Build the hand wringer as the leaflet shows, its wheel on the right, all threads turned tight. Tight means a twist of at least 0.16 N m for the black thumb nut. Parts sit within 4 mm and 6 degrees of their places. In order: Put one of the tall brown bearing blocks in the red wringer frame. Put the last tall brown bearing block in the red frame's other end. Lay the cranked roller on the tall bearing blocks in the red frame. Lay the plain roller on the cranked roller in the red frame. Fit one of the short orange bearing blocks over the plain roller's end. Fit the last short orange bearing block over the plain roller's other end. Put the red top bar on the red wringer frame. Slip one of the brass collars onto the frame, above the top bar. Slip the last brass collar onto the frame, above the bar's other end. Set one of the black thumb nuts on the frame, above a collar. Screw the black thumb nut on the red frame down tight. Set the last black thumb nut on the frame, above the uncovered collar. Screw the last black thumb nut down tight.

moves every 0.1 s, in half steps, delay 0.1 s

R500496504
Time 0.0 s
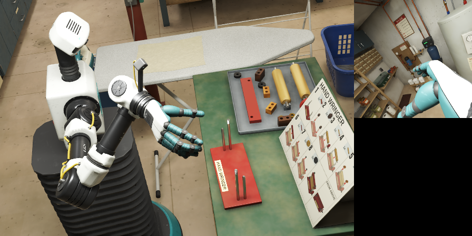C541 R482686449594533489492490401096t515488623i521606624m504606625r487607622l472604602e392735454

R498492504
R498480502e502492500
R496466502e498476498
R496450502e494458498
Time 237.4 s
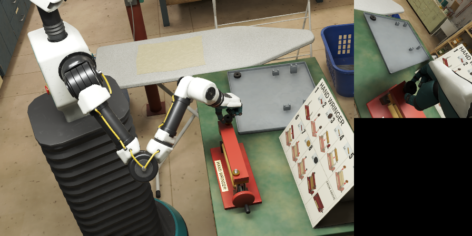C541 R503776554500600500580500560016t516526624i514569625m506545574r490541566l479540560e428771502

Rt491498500i507502500
Rt484503500i515497500
Rt481508500i518493500
Rt487510500i513491500
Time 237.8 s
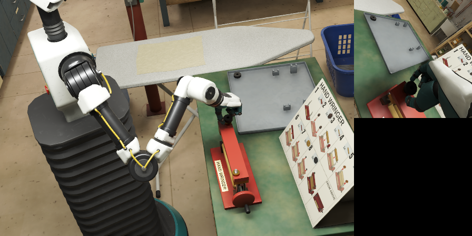C541 R503776555500600500580500560020t505524624i525572626m506545574r490541566l479540560e428771502

Rt496510499i504491499
Rt505511499i496490498
Rt508511499i493489498
Rt509506500i495493499
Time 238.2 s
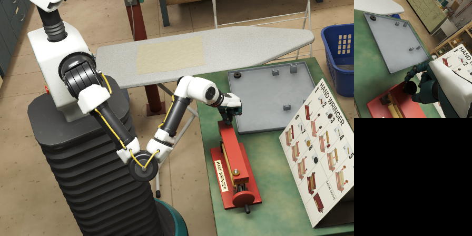C541 R503776554500600500580500560004t498534624i532563625m506545574r490541566l479540560e428771502

Rt509505500i495494499
Rt510504499i494495498
Rt511504499i492495498
Rt512505498i491495497
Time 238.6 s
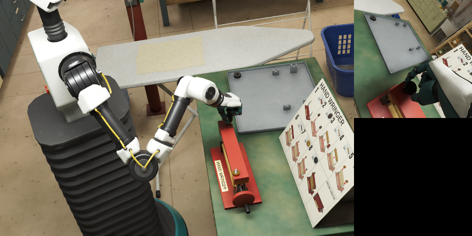C541 R503776555500600500580500560007t501532624i529564626m506545574r490541566l479540560e428771502

R499498502t513506498i491494497
Rt513508497i492493497
Rt512509498i493492498
Rt511510497
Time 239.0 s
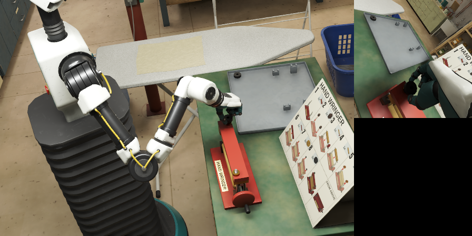C541 R503776555500600500580500560015t510527624i518569625m506545574r490541566l479540560e428771502

Rt506499500i497501500
Rt504496500i499504500
Rt501496500i499504500
Rt496498500i505503500
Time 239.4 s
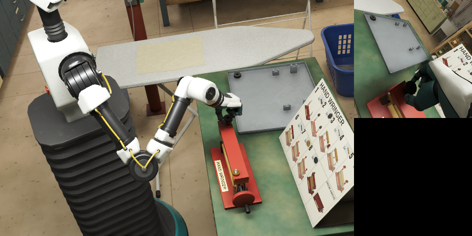C541 R503776554500600500580500560020t517524624i514572625m506545574r490541566l479540560e428772502

Rt486501500i512499500
Rt481506500i518494500
Rt483509500i516491500
Rt492510499i507491499
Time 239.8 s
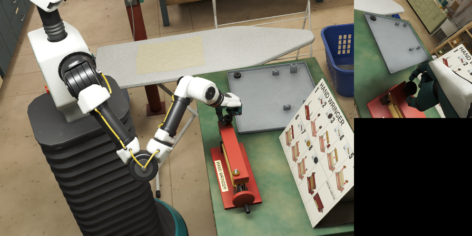C541 R503776555500600500580500560019t504524625i526572626m506545574r490541566l479540560e428771502

Rt502511499i498490499
Rt508511499i494489498
Rt509507500i494492498
Rt509505500
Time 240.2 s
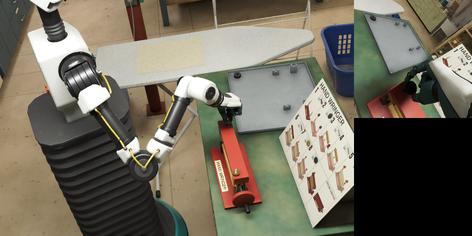C541 R503776555500600500580500560003t498535624i532562625m506545574r490541566l479540560e428771502

Rt510504500i494494498
Rt510504499i493495498
Rt512504498i492495497
Rt512505498i491494497
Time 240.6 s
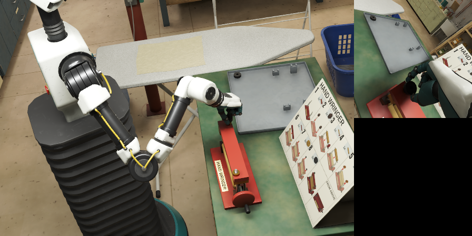C541 R503776555500600500580500560009t502531624i528565626m506545574r490541566l479540560e428771502

Rt513506498i492493498
Rt512508498i493492498
Rt511509497i495492498
Rt506499500i496501500
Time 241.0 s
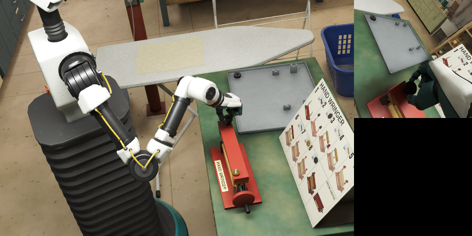C541 R503777554500600500580500560014t513527624i517569625m506545574r490541566l479540560e428771502

Rt504497500i498504500
Rt502495500i499505500
Rt498496500i502504500
Rt490499500i509501500
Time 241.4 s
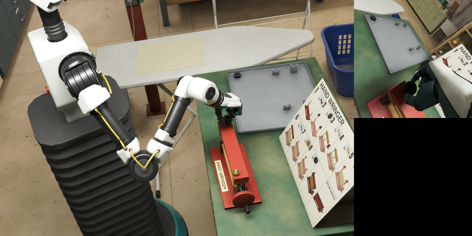C541 R503776555500600500580500560019t517524624i515572625m506545574r490541566l479540560e428772502

Rt483504500i516496500
Rt481509500i517492500
Rt488510500i511491500
R499498502t498510499i502491499
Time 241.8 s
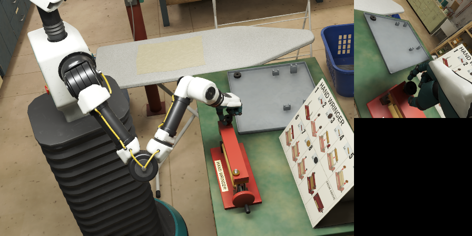C541 R503776555500600500580500560015t498527625i532569626m506545574r490541566l479540560e428771502

Rt506511499i495489498
Rt508510499i493490498
Rt509505500i495494499
Ri495495498
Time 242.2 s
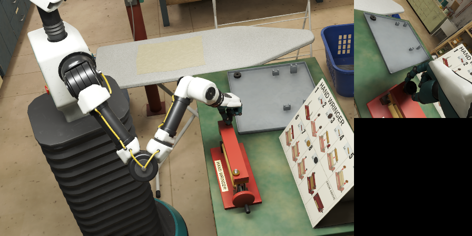C541 R503777555500600500580500560003t499535624i532562625m506545574r490541566l479540560e428772502

Rt510503499i494495498
Rt511504499i493495498
Rt512504498i491495498
Rt513505498i491495498
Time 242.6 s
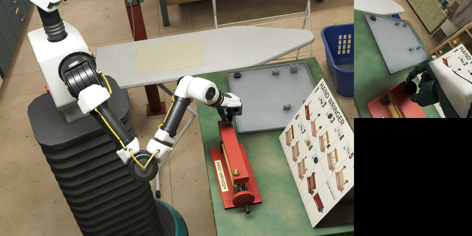C541 R503777555500600500580500560009t503531624i527565626m506545574r490541566l479540560e428771502

Rt513507497i492493497
Rt512509497i494492497
hold
Rt504499500i497503500
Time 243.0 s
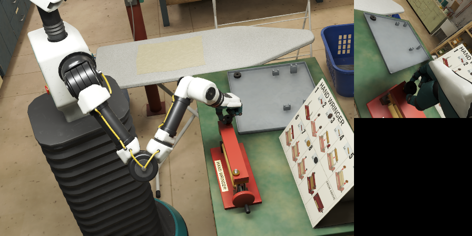C541 R503777554500600500580500560015t514526624i516569625m506545574r490541566l479540560e428771502

Rt502496500i498506501
Rt501496500i500505500
Rt494497500i506503500
Rt486502500i514498500
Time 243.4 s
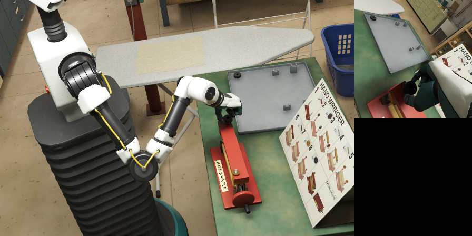C541 R503776555500600500580500560021t517523624i515574626m506545574r490541566l479540560e428772502

Rt481507500i518493500
Rt485510500i514491500
R499498502t494510499i506491499
Rt503511499i497490498
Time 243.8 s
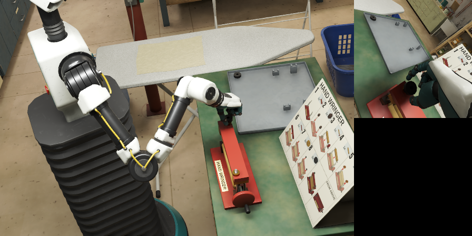C541 R503776555500600500580500560014t498528625i533568626m506545574r490541566l479540560e428771502

Rt508511499i494489498
Rt509506500i494493499
Rt509505500
Rt510504500i494494498
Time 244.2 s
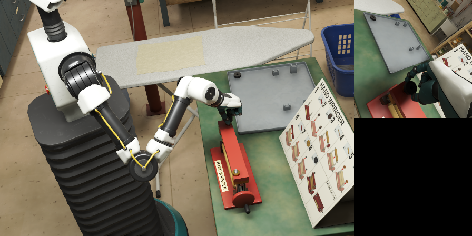C541 R503777554500600500580500560004t499534624i532562625m506545574r490541566l479540560e428772502

Rt511504499i493495498
Rt512504498i491495497
Rt513506498i491495497
Rt513507498i491493498
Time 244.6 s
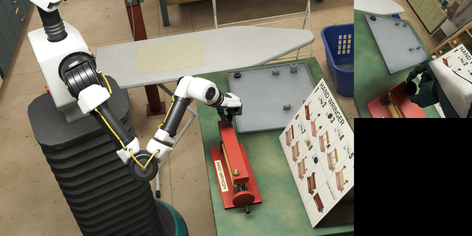C541 R503777555500600500580500560012t504529624i525567626m506545574r490541566l479540560e428772502

Rt513509498i493492498
Rt511510497
Rt506500500i497501500
Rt504497500i499503500
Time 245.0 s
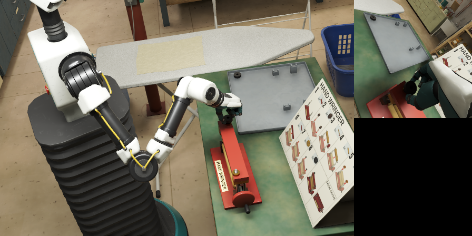C541 R503777554500600500580500560016t514526624i516570626m506545574r490541566l479540560e428771502

Rt502496500i498505500
Rt498497499i503503499
Rt489500500i511500500
Rt482505500i517495500
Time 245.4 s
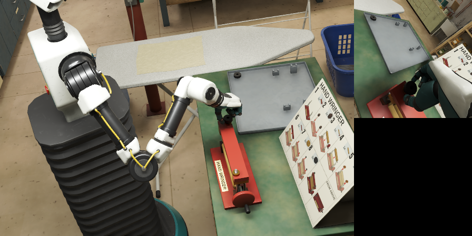C541 R502777555500600500580500560022t516523624i515574625m506545574r490541566l479540560e428772502

Rt482509500i517492500
Rt490510499i509491499
Rt500511499i500490499
Rt507511499i494489498
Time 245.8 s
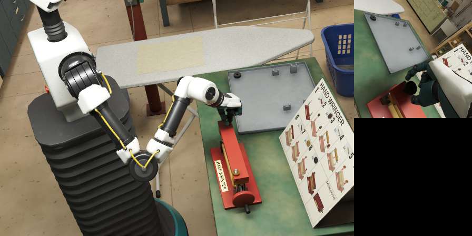C541 R503777555500600500580500560011t496529624i534567625m506545574r490541566l479540560e428772502

Rt508510499i494490498
Rt509505500i495493498
Ri494494498
Rt511504499i493495498
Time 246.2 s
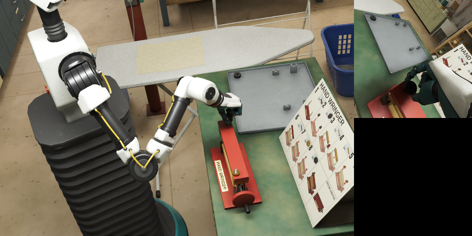C541 R503777555500600500580500560005t499534624i531563625m506545574r490541566l479540560e428772502

Rt512504499i492495498
Rt512505498i491494498
Rt512506498i491494498
Rt512508498i492493498
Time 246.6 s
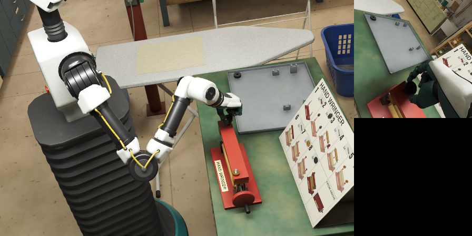C541 R503777555500600500580500560011t505529624i525567626m506545574r490541566l479540560e428772502

Rt511509498i494492498
Rt509510497
Rt504498499i498503500
Rt502495499i499505500
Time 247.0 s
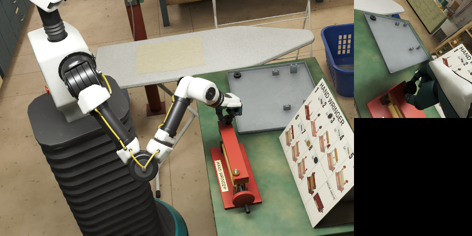C541 R503777554500600500580500560015t516527624i515569626m506545574r490541566l479540560e428772502

Rt499495500i501505500
Rt492497500i508502500
Rt484503500i515497500
Rt481508500i518493500
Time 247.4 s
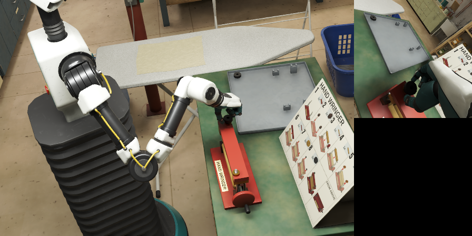C541 R503777555500600500580500560022t515522624i517574626m506545574r490541566l479540560e428772502

Rt486510500i512491500
Rt496510500i503491499
R499498502t505511499i496490498
Rt509511499i494489497
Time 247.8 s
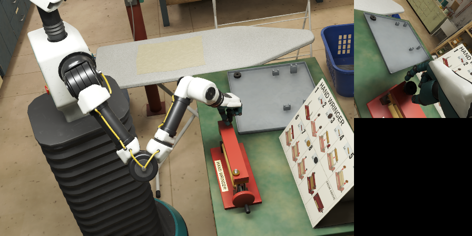C541 R503777554500600500580500560006t497533624i533563625m506545574r490541566l479540560e428772502

Rt509505500i495493499
Ri495494499
Rt509503499i494495498
Rt511504499i493495498
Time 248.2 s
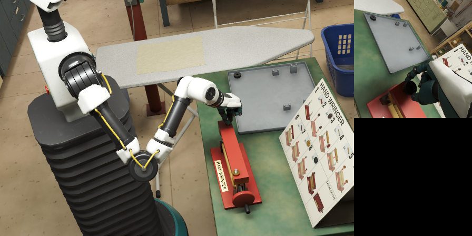C541 R503777555500600500580500560005t500534624i530563626m506545574r490541566l479540560e428772502

Rt512504498i492495497
Rt513505498i491495498
Rt513507498i491494498
Rt512508498i493492498
